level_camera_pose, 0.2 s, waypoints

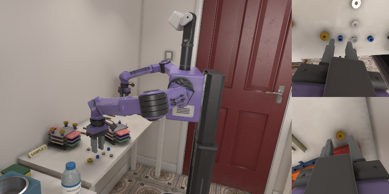R -149 512 1663, 0 100 0, -81 -1 59, 40. L -196 514 895, 0 100 0, 60 0 80, 29. Base. Camera 566, 2 27 96, 100 -6 0
R463628666500600500419499559040 L451628474500600500560500580029 B500500500

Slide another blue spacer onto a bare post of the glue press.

L451632474500600500559500581029
